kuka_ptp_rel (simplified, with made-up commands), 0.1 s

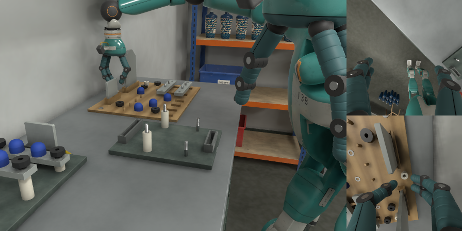R joints 101 89 -104 65 114 -75 41, 491 -577 919, -1 0 -100, 67 -74 -1, 27, tips 0 -23 145, 12 21 146, -12 21 146. L joints 134 69 -107 92 -61 84 -47, 508 232 1075, 0 0 -100, 0 -100 0, 126, tips 0 75 145, 12 -74 147, -12 -74 147. Torso joints 450. Base. Camera 736 435 1180, -40 -84 -36, -91 42 2

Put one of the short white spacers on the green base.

R: PTP_REL {A1 -0.25, A2 -0.09, A3 -0.01, A4 -0.08, A5 0.08, A6 0.22, A7 -0.08}
R: GRIP(27.5)
